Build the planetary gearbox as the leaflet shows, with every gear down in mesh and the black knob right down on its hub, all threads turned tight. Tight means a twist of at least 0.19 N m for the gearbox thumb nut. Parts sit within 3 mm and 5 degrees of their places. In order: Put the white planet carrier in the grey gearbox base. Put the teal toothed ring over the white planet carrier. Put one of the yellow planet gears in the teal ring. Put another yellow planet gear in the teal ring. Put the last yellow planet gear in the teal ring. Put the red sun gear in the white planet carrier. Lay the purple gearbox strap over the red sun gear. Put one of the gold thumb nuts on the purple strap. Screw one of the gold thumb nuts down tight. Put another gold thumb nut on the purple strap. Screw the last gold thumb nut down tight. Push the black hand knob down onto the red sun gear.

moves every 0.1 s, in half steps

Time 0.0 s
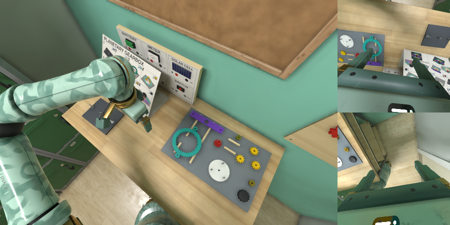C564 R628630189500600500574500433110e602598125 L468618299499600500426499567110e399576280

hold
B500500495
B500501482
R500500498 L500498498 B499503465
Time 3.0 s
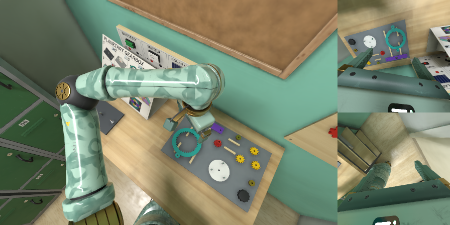C564 R624630133500600500546500411110e578598082 L513618292500600500454499589110e442576298

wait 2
R500502500 L500500500
R500512500e504514502 L500512500e504516504
R500528500e506534502 L500528500e506538508
R502544500e510550499 L502544502e507558512
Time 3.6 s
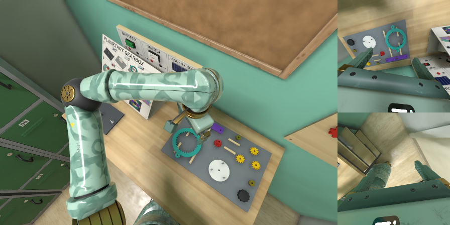C564 R624635133500600500546500411110e579601082 L513622292500600501454499589110e443580299

R502554502500500502500e510558497 L502554502498500502500e509566513
R500556500e510562497 L500556500e509568513
R498550498e510558495 L500550498e505566514
R498544498e508552496 L498544498e505562512
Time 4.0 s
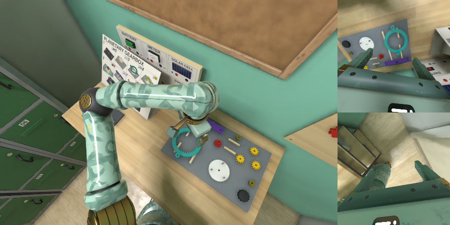C564 R625646133499600500546501411110e581614081 L514634292499600500454500589110e444594302

R498540498e508550496 L498542498e505560512
R498532500e508548498 L498534498e505556510
R498518500500500498500e508536498 L496518498500500498500e504544508
R496502498 L496502498e502524504
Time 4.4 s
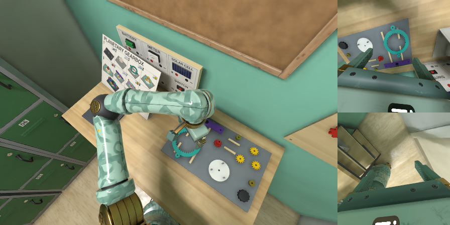C564 R625652133500600500545500411110e582623081 L513639292500600500454500589110e445605304

hold
hold
hold
hold
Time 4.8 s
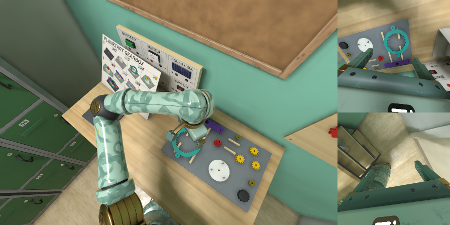C564 R624651133500600500546500411110e582623081 L513639292500600500454500589110e445606304

L500500500500502500500
L504498504502510500500
L513494509502524500500
L521492515502540500500
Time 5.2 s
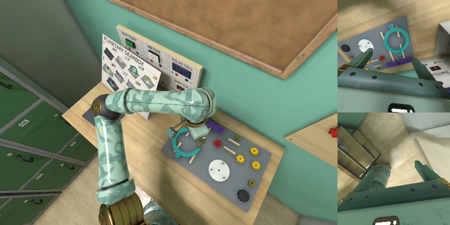C564 R624651133500600500546500411110e582623081 L514639293500600501461499592110e446606304

L529490518502554500500
L535488520502566500500
L539490520502572500500
L541494520500574500500
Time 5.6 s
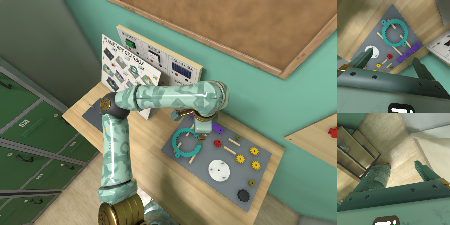C564 R624651133500600500546500411110e582623081 L523636298500600502513498599110e453604305

L539496518498572500500
L535498512498564500500
L529500508500552498500
L518502505500536498500
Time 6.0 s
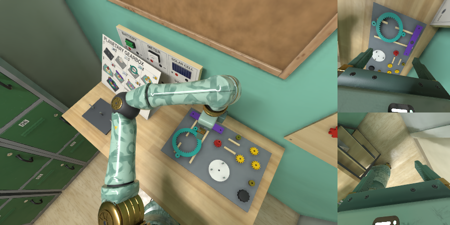C564 R624651133500600500546500411110e582623081 L530636300500600500553500585110e461605306

L508500504500518498500
hold
L500500500500500500500
hold
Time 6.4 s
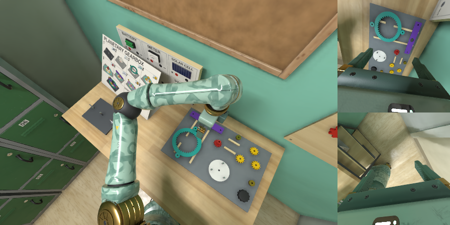C564 R624651133500600500546500411110e582623081 L531636301500600500558500582110e462606306

hold
hold
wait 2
Le496488496
hold
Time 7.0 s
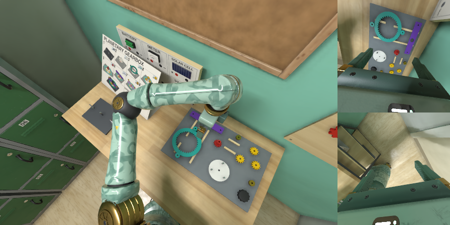C564 R624651133500600500546500411110e582623081 L531636301500600500557500582110e462605305

hold
hold
L500500498
L503510490
L511524479
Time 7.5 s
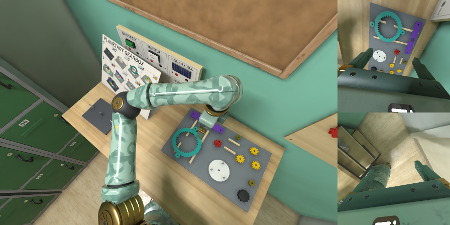C564 R624651133500600500546500411110e582623081 L531637300500600500557500582110e462604305

L522546461
L531564444
L536574436
L538580432
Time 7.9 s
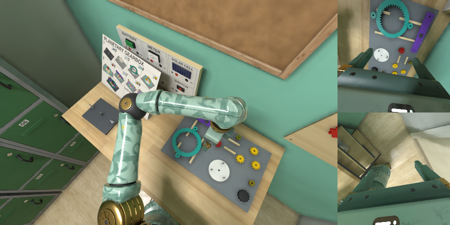C564 R624651133500600500546500411110e582623081 L537650290500600500557500582110e468608306

L540582429
L540582429
L540582427
L538582430500500500500
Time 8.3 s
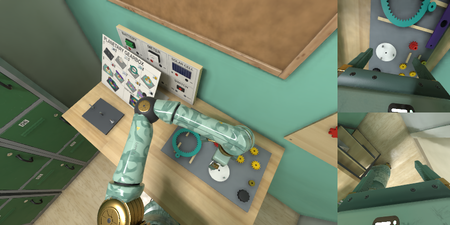C564 R624651133500600500546500411110e582623081 L545667275499600500557501582110e480613305

L536584436
L531580444
L518564465500500498500
L507544486
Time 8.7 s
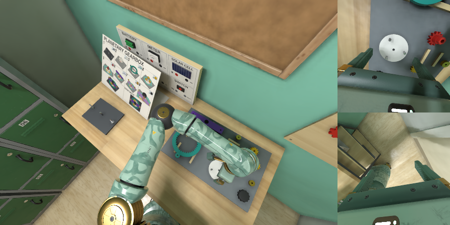C564 R624652133500600500546500411110e582623081 L551683264499600500557501582110e491621303

L500522496
hold
hold
hold
hold
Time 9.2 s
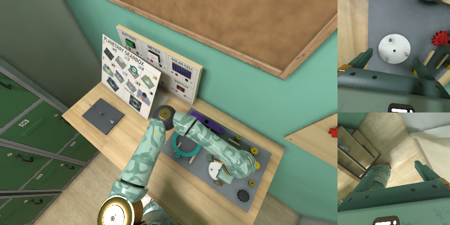C564 R624651133500600500546500411110e582623081 L552686263500600500557500582110e491622303

L494502504
L490508507
L492518504
L496528500
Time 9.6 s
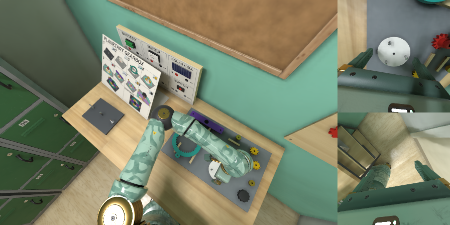C564 R624651133500600500546500411110e582623081 L550689264500600500557500582110e490624303

L498530500
L498524500
L500512500
hold
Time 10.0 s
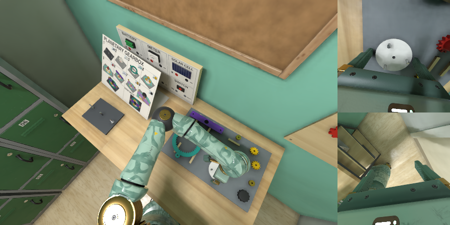C564 R624651133500600500546500411110e582623081 L550693264500600500557500582110e490626303

hold
L498500500500500500465
hold
hold
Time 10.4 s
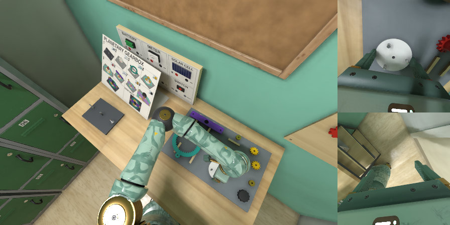C564 R624651133500600500546500411110e582623081 L550693264500600500557500582090e490626303

hold
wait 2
L500490498
L500476498
L500456500
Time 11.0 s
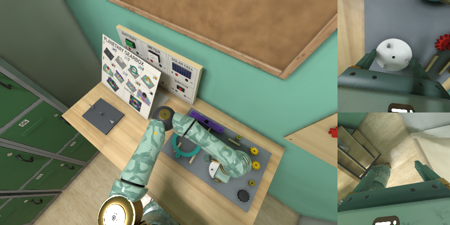C564 R624651133500600500546500411110e582623081 L550690264500600500557500582090e490625303

L494440504
L471436518500498500500
L444442537500494500500
L419464555500492500500
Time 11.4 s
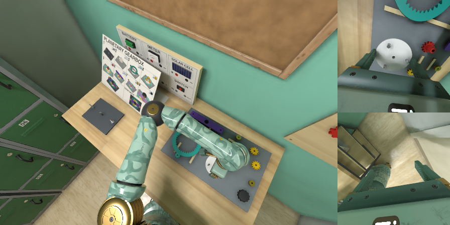C564 R624651133500600500546500411110e582623081 L543678269501600500555500583090e482619305

L406486564500490502500
L400498566500490502500
L400500564500490502500
L398500562500488502500
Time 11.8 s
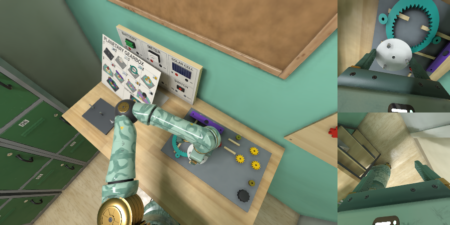C564 R624651133500600500546500411110e582623081 L523677283501600500549500587090e457621309

L394500563500488502500
L391500561500490502500
L391502559500490502500
L391502555502488502500
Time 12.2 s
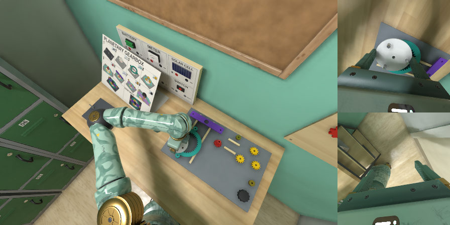C564 R624651133500600500546500411110e582623081 L501677295501600499542500591090e431627303

L391500551502488502500
L389500549500488502500e406534442
L389500547500488502500e414536435
L387500545500488502500e426536432
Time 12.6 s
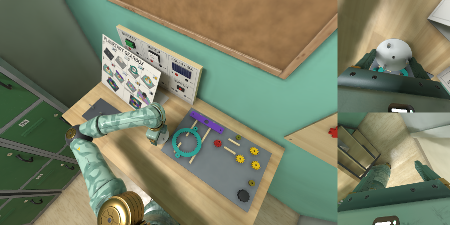C564 R624651133500600500546500411110e582623081 L478677305501600500534500594090e411635290

L387500545500488502500
L387500545500488502500
L387502545500488502500e456520441
L387500545500488502500e463522444
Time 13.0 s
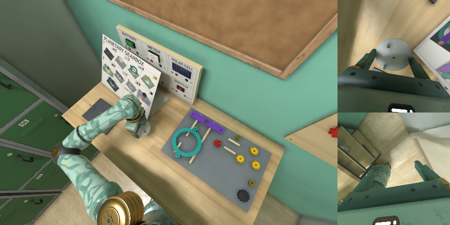C564 R624651133500600500546500411110e582623081 L456677315501600499526500597090e398640276

L384500543500488502500
L384500543502488502500
L386500543502488502500
L387500545500488502500
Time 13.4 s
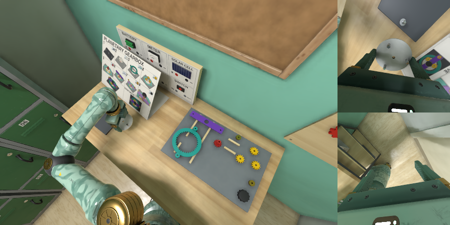C564 R624651133500600500546500411110e582623081 L433677324501600500518500598090e393643267

L387500545500488502500e491496485
L386500543502490502500e493492490
L388500543502490504500e500496502
L392502543502492502500e509510513
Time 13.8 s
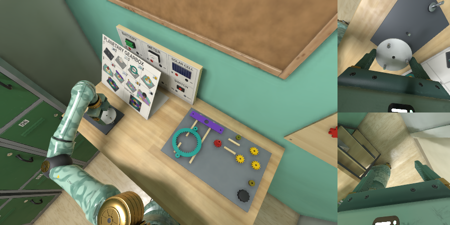C564 R624651133500600500546500411110e582623081 L412677332501600499511501599090e392642266

L402504542502494502500
L426504533
L451504521e507494518
L477500509e500488508
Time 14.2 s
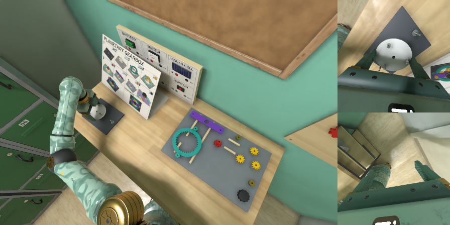C564 R624651133500600500546500411110e582623081 L396678340501600500509500600090e395643270

L490500503500500502500
hold
hold
L508512506
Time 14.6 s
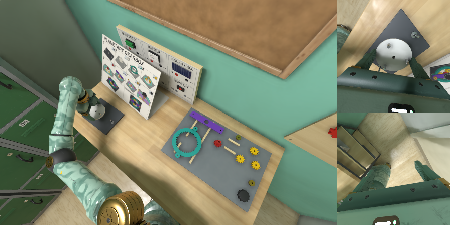C564 R624651133500600500546500411110e582623081 L396678340500600500509500600090e395642270

L519526511
L515530509
L506522504
L500512498
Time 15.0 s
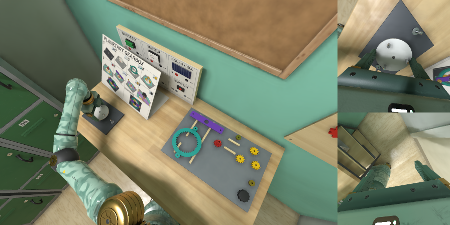C564 R624651133500600500546500411110e582623081 L398684341500600500509500600090e396645271

hold
hold
hold
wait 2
L500514500
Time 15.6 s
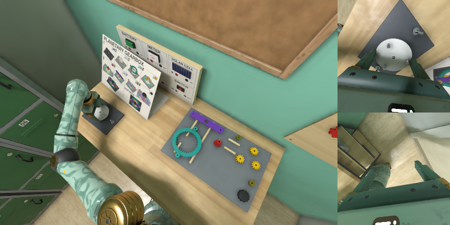C564 R624651133500600500546500411110e582623081 L398684341500600500509500600090e396645271

L500528500
L498534500e506524498
L498532498500500500518e506524498
L500520498e504516498
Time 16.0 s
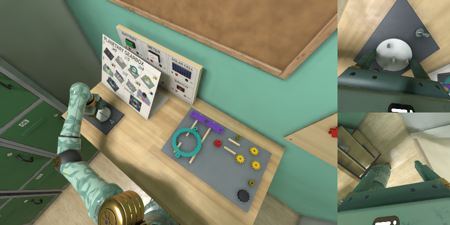C564 R624651133500600500546500411110e582623081 L398691341500600500509500600095e397650270

L500506500
hold
hold
hold
L500490500
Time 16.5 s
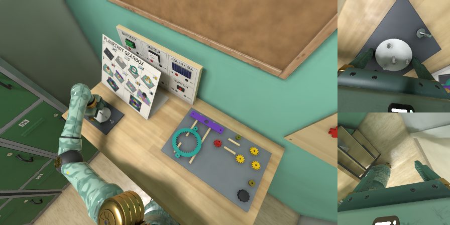C564 R624651133500600500546500411110e582623081 L398691341500600500509500600108e397650270

L500476500
L500450500
L504430498500500500460
L529430486500492500460e486454493
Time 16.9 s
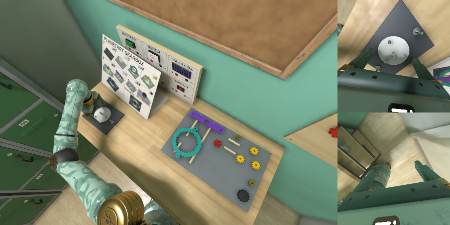C564 R624651133500600500546500411110e582623081 L399682341500600500509500600097e395644271

L559442474500482500460e483460483
L580466461500474500469e483466481
L592488456500472500500
L595498454500472498500
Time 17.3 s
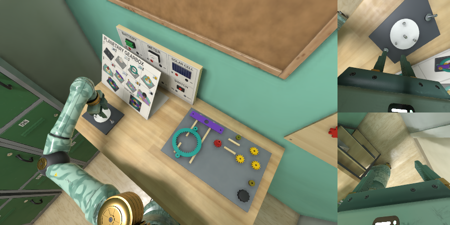C564 R624651133500600500546500411110e582623081 L414675334499600501493499600038e392637267

L597500454498470498500e494474492
L597502454498470498500e500474504
L600502458498470498500e507474516
L602504460500470498500e511472523
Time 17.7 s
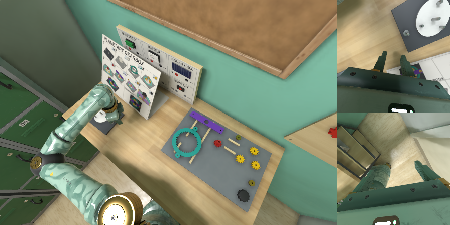C564 R624651133500600500546500411110e582623081 L434675324499600500471500596038e391631267

L602504462500470498500e516474529
L604506466500470498500e525476541
L606506468500470498500e535480552
L606506471500470498500e542484558
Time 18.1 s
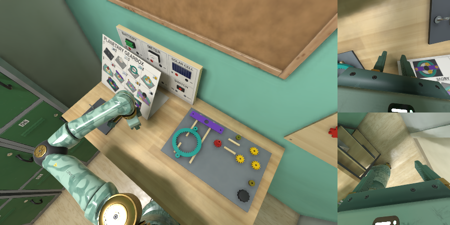C564 R624651133500600500546500411110e582623081 L456676317499600501452499587038e396625275

L607508473500470498500e552488563
L609510475500470498500e560496566
L609510477500470498500
L607510479500470498500
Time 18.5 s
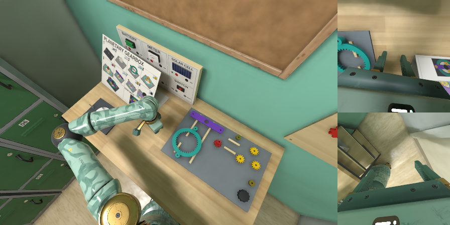C564 R624651133500600500546500411110e582623081 L478678312499600500434499575038e409624289

L605512480500472498500
L599516482500474498500
L587522483500476498500
L554526491500484498500
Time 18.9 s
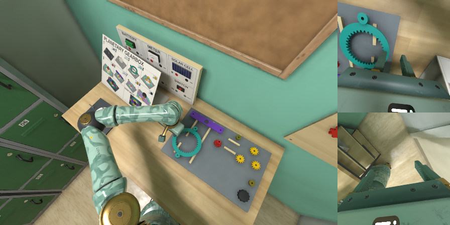C564 R624651133500600500546500411110e582623081 L498682308499600500420500560038e426627301

L522526497
L502516500
hold
hold
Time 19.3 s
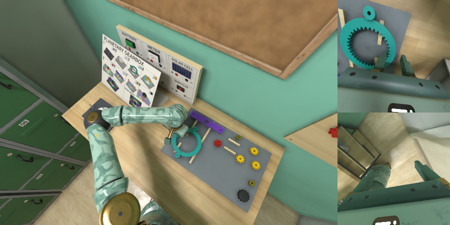C564 R624651133500600500546500411110e582623081 L501685307500600500419500558038e429627302

hold
hold
L506502498
L512508497
L510520497
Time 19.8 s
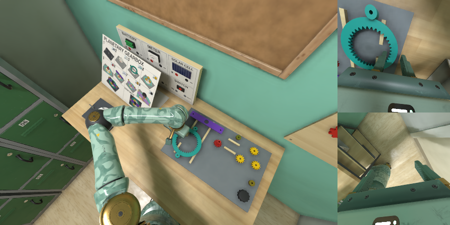C564 R624651133500600500546500411110e582623081 L503687307500600500419500558038e430628302

L502528498
L498520500
L498508500
hold
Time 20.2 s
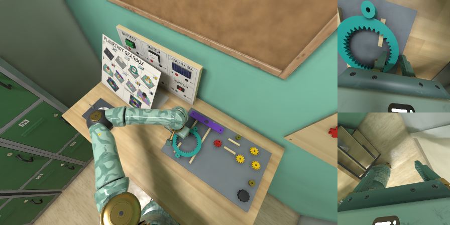C564 R624651133500600500546500411110e582623081 L503690307500600500419500558038e430628303

L500498498500500500469
hold
hold
hold
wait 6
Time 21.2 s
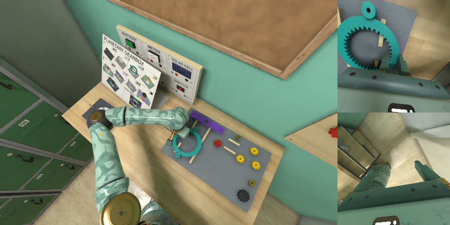C564 R624651133500600500546500411110e582623081 L503690307500600500419500558022e430628303

L500470498
L496442500500502500500
L472434508500512500500
L445442517500524500500
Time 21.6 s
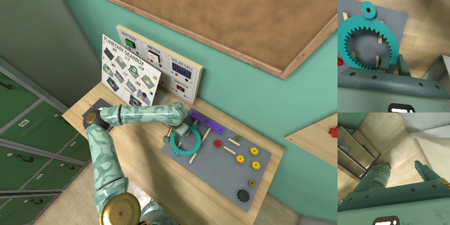C564 R624652133500600500546500411110e582623081 L499680308500600500422500563022e428627302

L425464525500532500500
L415484527500536500500e433494460
L411498527500538502500
L410500530500538502500
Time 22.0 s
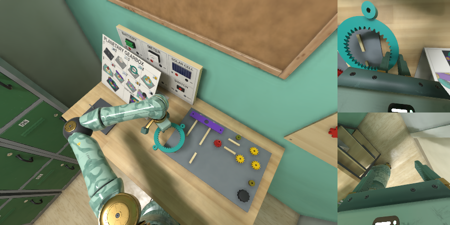C564 R624651133500600500546500411110e582623081 L482677314500600500442500581022e414625293

L410500530500538502500
L414498529500538500500
L420498531500538500500
L422500531500538500500e464516462
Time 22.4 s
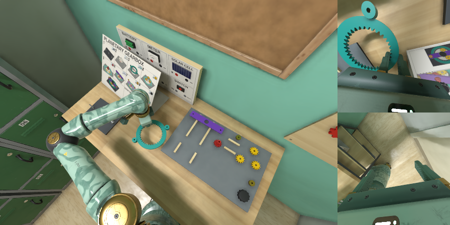C564 R624651133500600500546500411110e582623081 L464677320500600500467500594022e403625284

L422500533500538500500e470520466
L424498533500536500500e476520471
L428498534500536502500e483518477
L430498534500538502500e489520485
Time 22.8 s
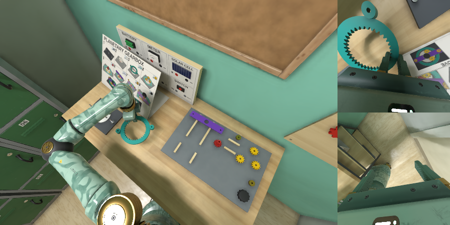C564 R624651133500600500546500411110e582623081 L449677327500600500494500600022e398629277

L434500536500538502500
L436500538500538500500
L438500538500538500500
L440498540500538500500e504524502
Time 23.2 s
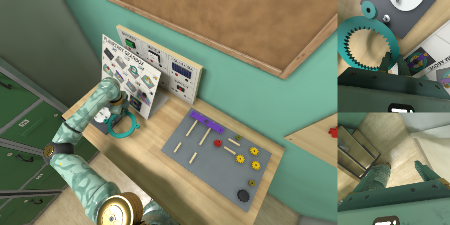C564 R624651133500600500546500411110e582623081 L436677336500600499522501598022e397633276

L442498540500538500500
L444500541502538500500
L441500544502538502500
L435500544500536502500
